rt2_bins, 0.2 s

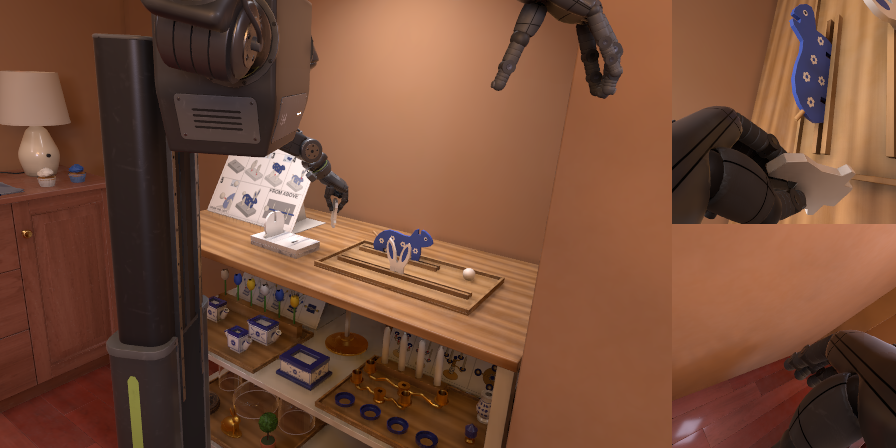R 440 -229 531, 0 0 -100, 100 0 0, 81, tips 13 -10 103, 18 89 104, 3 90 105, -11 90 102, -24 88 86. L 128 626 147, -10 23 -97, -95 -30 3, 3, tips 12 -31 104, 20 -46 105, 5 -47 105, -9 -36 47, -18 -35 43. Base. Camera 287 -788 532, -10 95 -29, 99 12 5

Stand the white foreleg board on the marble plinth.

0 128 128 128 128 128 128 0 128 128 128 128 128 128 128 128 128 128 128 128 128 128 128 105 138 126 130 128 86 255 128 128 128 128 128 128 128 128 128 128 128 128 128 128 128 128 128 128
